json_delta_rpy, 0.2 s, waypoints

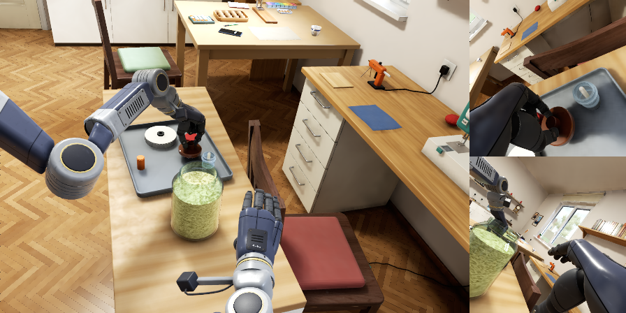R 600 -106 1024, 35 64 -68, 32 60 73, 96, tips 15 -12 123, 21 106 124, 4 106 125, -13 107 122, -28 104 102. L 605 290 937, 0 0 -100, -97 -25 0, 7, tips 15 -31 124, 16 -62 126, 6 -44 69, -9 -40 61, -20 -39 55. Base. Camera 326 -532 1581, 36 70 -62, 92 -37 12

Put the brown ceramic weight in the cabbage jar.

{"right": {"position": {"x": -0.1, "y": 0.0, "z": 0.1}}, "left": {"position": {"x": -1.2, "y": -5.6, "z": 40.9}, "rotation": {"roll": 0.1, "pitch": 0.0, "yaw": -1.0}, "grip": 0.00, "thumb": {"thumb_x": 1.6, "thumb_y": -16.6, "thumb_z": -5.5}, "index": {"index_x": 2.1, "index_y": 16.5, "index_z": -6.3}, "middle": {"middle_x": 0.0, "middle_y": 0.0, "middle_z": -2.1}, "ring": {"ring_x": -0.6, "ring_y": -0.1, "ring_z": -1.7}, "little": {"little_x": 0.2, "little_y": 0.1, "little_z": -1.0}}}
